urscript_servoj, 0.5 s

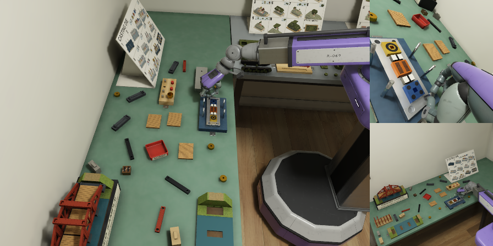R joints 15 74 94 32 -49 -58, 674 -79 38, -1 0 -100, 89 45 -1, 0, tips 18 37 104, 20 57 104, 6 34 79, -8 30 71, -17 31 64. Torso joints 702. Base. Camera 746 916 975, 2 -66 -75, -100 -6 2
servoj([0.2616, 1.2854, 0.094, 0.5544, -0.8628, -1.0048])
rq_move(255)
set_thumb([0.018, 0.037, 0.104])
set_index([0.020, 0.057, 0.104])
set_middle([0.006, 0.034, 0.079])
set_ring([-0.008, 0.030, 0.071])
set_little([-0.017, 0.031, 0.064])
set_torso([0.702])
set_base([0.000, 0.000, 0.0000])

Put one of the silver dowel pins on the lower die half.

servoj([0.2619, 1.2732, 0.096, 0.5594, -0.8529, -1.0140])
set_thumb([0.018, 0.038, 0.102])
set_index([0.019, 0.055, 0.102])
set_middle([0.006, 0.033, 0.079])
set_ring([-0.008, 0.029, 0.070])
set_little([-0.017, 0.031, 0.065])
